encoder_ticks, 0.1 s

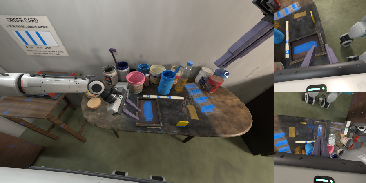R joints 126 56 -96 92 -51 98 -136, 429 -227 443, 0 39 -92, 0 92 39, 2. L joints 87 47 -107 113 103 -39 139, 400 35 136, -1 -63 -78, -99 8 -6, 39. Torso joints 342. Base. Head 6 47. Camera 149 8 591, 68 7 -73, 10 -100 0
3481,2681,960,3091,1472,3160,506,2,3034,2580,833,3332,3216,1605,3625,39,342,0,0,2048,2112,2584

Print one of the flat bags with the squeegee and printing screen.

3481,2681,960,3090,1472,3160,506,0,2987,2559,801,3331,3134,1698,3742,39,342,0,0,2048,2114,2583
